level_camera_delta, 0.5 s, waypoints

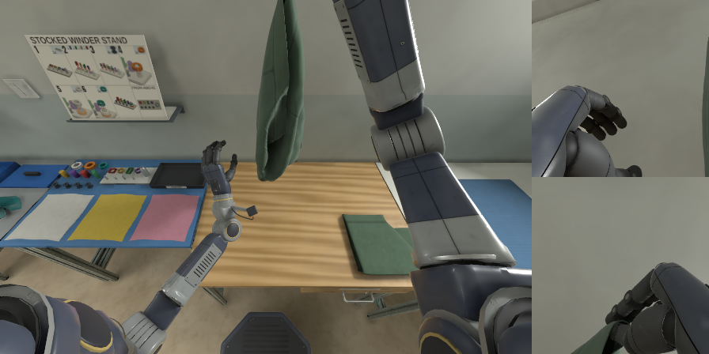R 38 21 531, -5 67 74, -5 -74 67, 0, tips 14 39 125, 22 49 125, 6 49 126, -12 47 122, -28 49 110. L -118 392 448, 20 -11 97, 50 87 0, 45, tips 15 -17 124, 21 -77 125, 4 -77 125, -12 -77 122, -28 -79 109. Base. Head 0 49. Camera 968, 0 75 66, 100 0 0

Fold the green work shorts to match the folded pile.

R491480506500500500501t505536481i497481490m499489493r500500500 L521472457530509491500t500500500i500500500m500500500r500500500 B500500500 E500500
